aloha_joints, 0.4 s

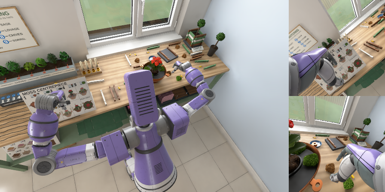R joints 106 86 -73 88 72 -51 53, 555 -536 937, 24 21 -95, 77 -63 5, 33, tips 15 14 124, 15 80 125, 7 43 74, -10 40 66. L joints 132 85 -56 112 95 -95 20, 422 370 1134, 0 0 -100, -99 15 0, 33, tips 15 -14 124, 15 -80 125, 7 -44 74, -10 -40 66. Torso joints 350. Base. Camera -145 194 1947, 45 -30 -84, -43 -90 9
[2.301, 1.483, -0.982, 1.957, 1.659, -1.659, 0.347, 0.34, 0.015, -0.014, 0.124, 0.015, -0.080, 0.125, 0.007, -0.044, 0.074, -0.010, -0.040, 0.066, 1.852, 1.497, -1.278, 1.528, 1.248, -0.884, 0.924, 0.34, 0.015, 0.014, 0.124, 0.015, 0.080, 0.125, 0.007, 0.043, 0.074, -0.010, 0.040, 0.066, 0.350, 0.000, 0.000, 0.000]

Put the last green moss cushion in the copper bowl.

[2.301, 1.482, -0.982, 1.957, 1.659, -1.659, 0.348, 0.34, 0.015, -0.014, 0.124, 0.015, -0.080, 0.125, 0.007, -0.044, 0.074, -0.010, -0.040, 0.065, 1.787, 1.580, -1.306, 1.664, 1.008, -0.919, 1.393, 0.34, 0.015, 0.014, 0.124, 0.015, 0.079, 0.125, 0.007, 0.043, 0.074, -0.010, 0.040, 0.066, 0.350, 0.000, 0.000, 0.000]
